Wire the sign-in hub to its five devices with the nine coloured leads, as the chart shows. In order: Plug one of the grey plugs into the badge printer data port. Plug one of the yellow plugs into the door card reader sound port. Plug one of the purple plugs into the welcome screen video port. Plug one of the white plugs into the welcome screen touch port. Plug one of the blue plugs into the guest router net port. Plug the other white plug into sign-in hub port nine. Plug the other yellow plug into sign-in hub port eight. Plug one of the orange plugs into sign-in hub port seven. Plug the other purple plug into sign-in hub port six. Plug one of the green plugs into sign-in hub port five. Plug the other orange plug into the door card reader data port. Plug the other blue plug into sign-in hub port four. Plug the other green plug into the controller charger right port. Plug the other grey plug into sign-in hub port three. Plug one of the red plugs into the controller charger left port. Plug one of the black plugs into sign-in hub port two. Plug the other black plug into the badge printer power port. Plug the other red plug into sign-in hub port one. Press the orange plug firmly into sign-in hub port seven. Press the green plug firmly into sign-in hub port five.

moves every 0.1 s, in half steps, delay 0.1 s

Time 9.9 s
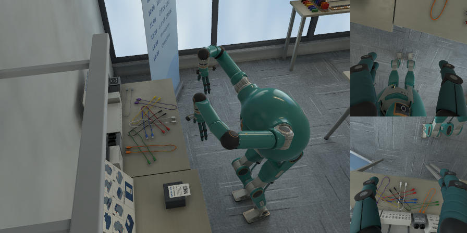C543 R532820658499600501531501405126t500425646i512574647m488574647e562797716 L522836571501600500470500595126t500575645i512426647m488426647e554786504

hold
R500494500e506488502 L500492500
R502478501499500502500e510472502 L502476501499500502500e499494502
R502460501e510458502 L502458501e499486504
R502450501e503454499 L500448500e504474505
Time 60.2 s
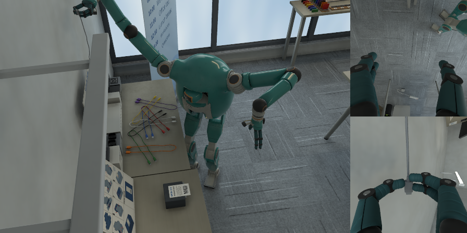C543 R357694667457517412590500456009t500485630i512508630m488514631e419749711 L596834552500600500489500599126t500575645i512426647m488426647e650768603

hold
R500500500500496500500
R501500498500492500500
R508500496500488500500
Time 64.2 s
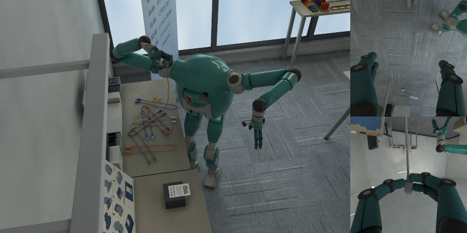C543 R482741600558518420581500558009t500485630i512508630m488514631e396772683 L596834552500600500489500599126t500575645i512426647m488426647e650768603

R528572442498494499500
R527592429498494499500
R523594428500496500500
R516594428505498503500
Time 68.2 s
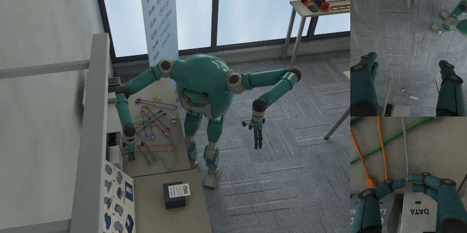C543 R414887565491600498515499401009t500485630i512508630m488514631e403816639 L596834552500600500489500599126t500575645i512426647m488426647e650768603

hold
hold
hold
hold
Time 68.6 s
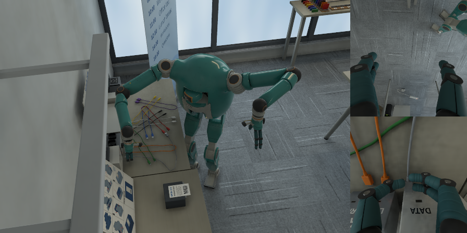C543 R412888565491600498515499401009t500485630i512508630m488514631e403817640 L596834552500600500489500599126t500575645i512426647m488426647e650768603

hold
hold
hold
hold
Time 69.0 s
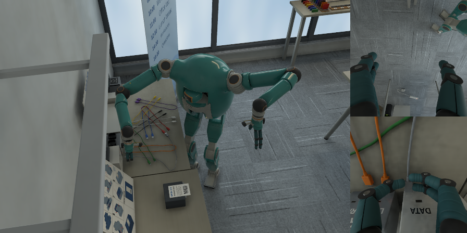C543 R412888565491600498515499401009t500485630i512508630m488514631e403817640 L596834552500600500489500599126t500575645i512426647m488426647e650768603

hold
R502500501
hold
hold
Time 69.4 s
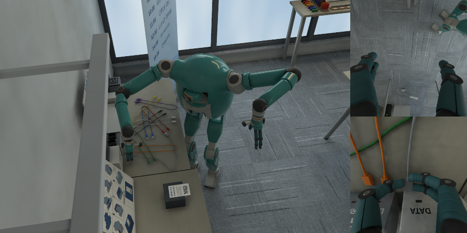C543 R412888565491600498515499401009t500485630i512508630m488514631e403817640 L596834552500600500489500599126t500575645i512426647m488426647e650768603

R498500499
R493500485501502498500
R489500473501504498500
R489500470500504500500
R489500473
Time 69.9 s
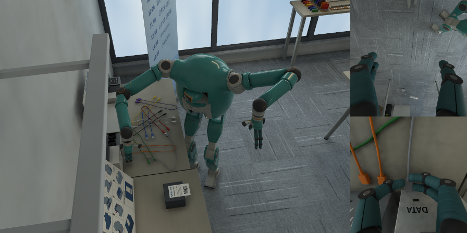C543 R411888562492600498514500401009t500485630i512508630m488514631e405817637 L596834552500600500489500599126t500575645i512426647m488426647e650768603

R491498484
hold
R500500500
hold
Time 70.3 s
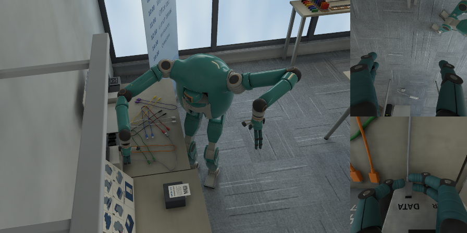C543 R409888559491600498513499401009t500485630i512508630m488514631e407818634 L596834552500600500489500599126t500575645i512426647m488426647e650768603

hold
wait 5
R501492503495500497500t500509495i500493497m500491496
R499484504490498493500t500512493i500491495m500489494
R497490505493498493500
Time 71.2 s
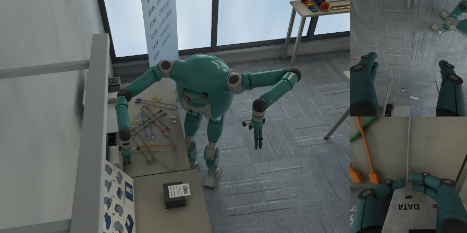C543 R410887559492600497513498401009t500485630i512508630m488513631e406817635 L596834552500600500489500599126t500575645i512426647m488426647e650768603

R496500502i500491495
R496504499
R494504498
R494502498
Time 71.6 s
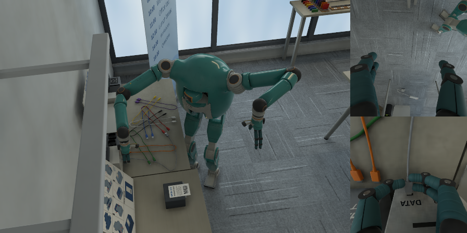C543 R409886559495600494514494401008t500485630i512508630m488513631e404817638 L596834552500600500489500599126t500575645i512426647m488426647e650768603

R493498500
R491496499
R488496499
R484496499
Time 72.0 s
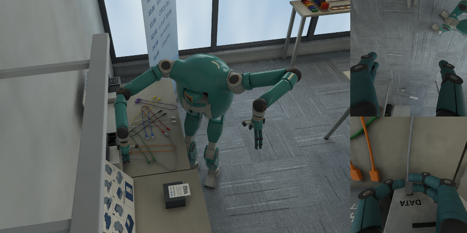C543 R408886559496600494514494401008t500485630i512508630m488513631e405817637 L597834552500600500489500599126t500575645i512426647m488426647e650768603

R480496498
R477498498
R472500498
R471500499
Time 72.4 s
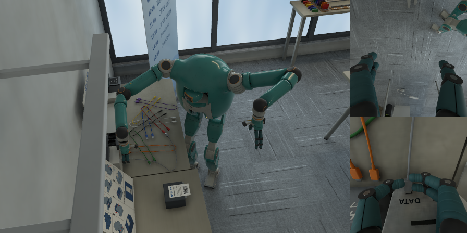C543 R408886559496600494514494401009t500485630i512508630m488513631e405817637 L597834552500600500489500599126t500575645i512426647m488426647e651768603

R468500500
hold
hold
hold
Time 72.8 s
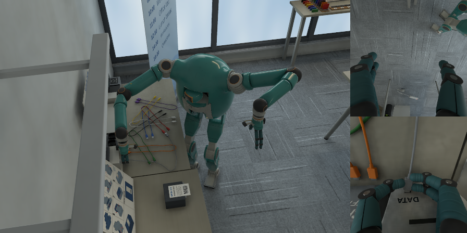C543 R407886558497600493514494401010t500485630i512510631m488512631e405817637 L597834552500600500489500599126t500575645i512426647m488426647e651768603

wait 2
R482500505
R493502507e494492505
R504502508
R513502506
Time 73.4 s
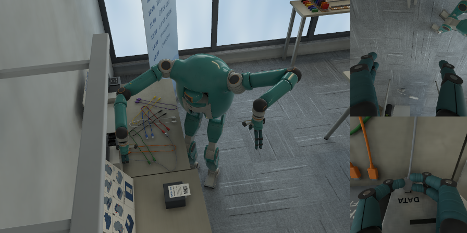C543 R407886559496600493514494401009t500485630i512510631m488513631e405817637 L597834552500600500489500599126t500575645i512426647m488426647e650768603

R521502505500500500500
R522502503t500510494i500492496m500492496
R513500502
R504500501
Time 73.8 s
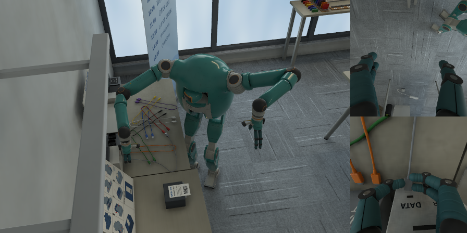C543 R411886560495600493513494401009t500485630i512509631m488513631e404817638 L596834552500600500489500599126t500575645i512426647m488426647e650768603

hold
hold
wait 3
R490494498504488498500
R479492495508480498500
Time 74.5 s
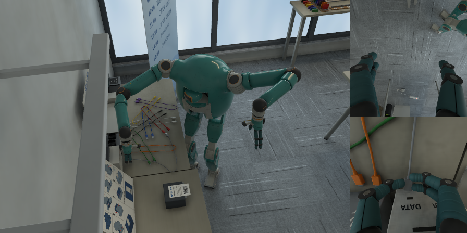C543 R412886560495600494514494401009t500485630i512509631m488513631e404817638 L596834552500600500489500599126t500575645i512426647m488426647e650768603

R483496496507486497500
R491504499503494499500
R493504500
R493504500
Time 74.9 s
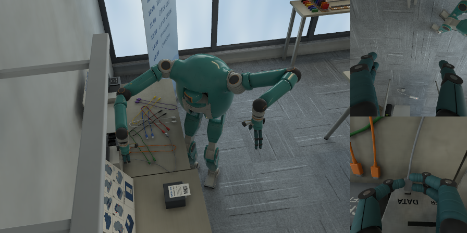C543 R408886559497600497524498403009t500485630i512509631m488513631e406816635 L596834552500600500489500599126t500575645i512426647m488426647e650768603

R493500500
R493498500
R491496499i500491495m500491496
R488496499t500512493i500490495m500490495
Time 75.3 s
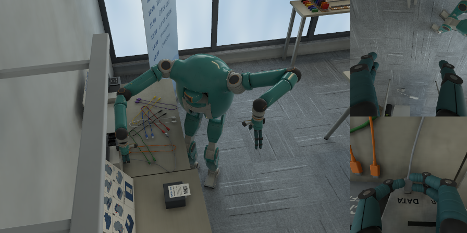C543 R407886559497600497524498403009t500485630i512510631m488513631e406816635 L597834552500600500489500599126t500575645i512426647m488426647e650768603

R486496500t500513492i500489494m500489494
R483498500
R481498499
R478498500
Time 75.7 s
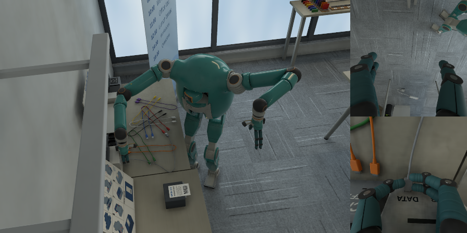C543 R407885559497600497524498403009t500485630i512509631m488513631e406816635 L597834552500600500489500599126t500575645i512426647m488426647e650768603

R474498499
R477500498
R477498498
hold
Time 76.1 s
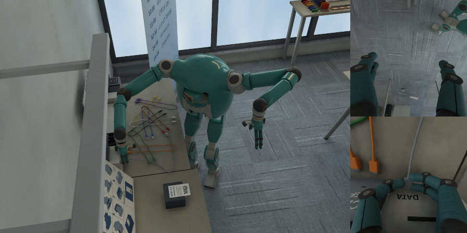C543 R405885559496600497524498403009t500485630i512509631m488513631e406816635 L597834552500600500489500599126t500575645i512426647m488426647e650768603

hold
hold
hold
R489498502t500511493i500491495m500491495
R498498503t500505496i500499498m500497497
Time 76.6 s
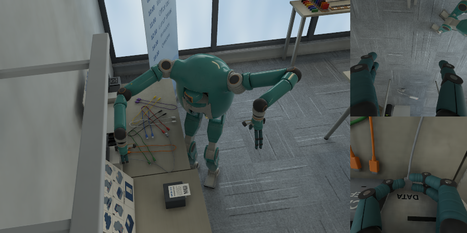C543 R405885559495600497524498403009t500485630i512509631m488513631e406816635 L597834552500600500489500599126t500575645i512426647m488426647e650768603

R501500503t500497499i500507499m500504499
Rt500494500i500510500m500507499
Rt500494501i500510501m500506500
R500498500t500496500i500507501
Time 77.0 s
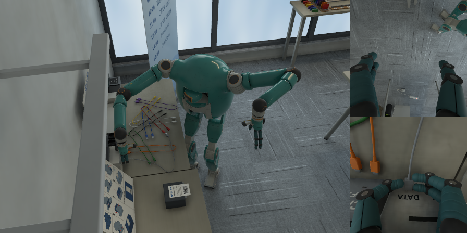C543 R406885559496600497524498403019t500481630i512516630m488517630e406816635 L596834552500600500489500599126t500575645i512426647m488426647e650768603

R503492499t500499499i500502500
R508482503t500501499m500499500
R521470512t500501500i500499500m500499500
R536464525i500499500
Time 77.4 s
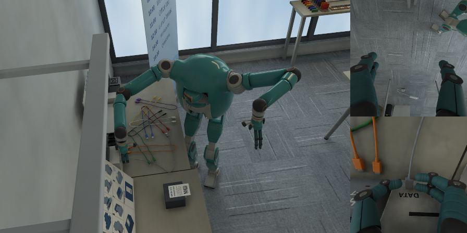C543 R407883560496600497524498403023t500479629i512520630m488519630e405815636 L596834552500600500489500599126t500575645i512426647m488426647e650768603

R549466549e474476538
R554472569
R556476580503500499500
R558480582
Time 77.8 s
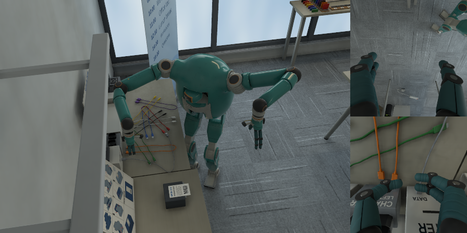C543 R418876571496600497524498403022t500480629i512519630m488519630e400811644 L596834552500600500489500599126t500575645i512426647m488426647e650768603

R556482578503500499500
R550484571
R541486560
R531488543
